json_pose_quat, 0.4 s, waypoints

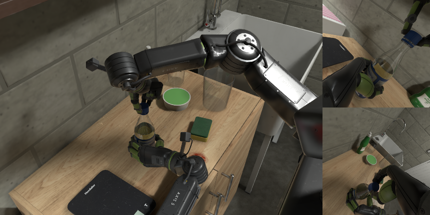R 533 -112 1037, 0 -1 -100, 14 -99 1, 23, tips 15 27 124, 23 64 124, 7 65 125, -10 43 56, -22 42 50. L 543 -124 881, 74 -62 -26, -64 -77 -2, 49, tips 15 -18 124, 20 -82 125, 4 -84 125, -13 -86 122, -28 -86 109. Camera 126 379 1598, 43 -61 -67, -82 -57 0
{"right": {"position": [0.533, -0.112, 1.037], "rotation": [0.003, 0.998, 0.069, 0.000], "gripper": 0.023, "thumb": [0.015, 0.027, 0.124], "index": [0.023, 0.064, 0.124], "middle": [0.007, 0.065, 0.125], "ring": [-0.010, 0.043, 0.056], "little": [-0.022, 0.042, 0.050]}, "left": {"position": [0.543, -0.124, 0.881], "rotation": [0.201, 0.746, -0.276, 0.572], "gripper": 0.049, "thumb": [0.015, -0.018, 0.124], "index": [0.020, -0.082, 0.125], "middle": [0.004, -0.084, 0.125], "ring": [-0.013, -0.086, 0.122], "little": [-0.028, -0.086, 0.109]}}

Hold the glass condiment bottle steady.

{"right": {"position": [0.533, -0.109, 1.037], "rotation": [-0.001, 0.973, -0.231, 0.005], "gripper": 0.008, "thumb": [0.018, 0.058, 0.111], "index": [0.021, 0.050, 0.119], "middle": [0.006, 0.047, 0.117], "ring": [-0.010, 0.044, 0.056]}, "left": {"position": [0.543, -0.124, 0.882], "rotation": [0.201, 0.747, -0.276, 0.571], "gripper": 0.034, "thumb": [0.018, -0.053, 0.113], "index": [0.020, -0.064, 0.123], "middle": [0.004, -0.072, 0.123], "ring": [-0.011, -0.080, 0.121], "little": [-0.027, -0.085, 0.109]}}
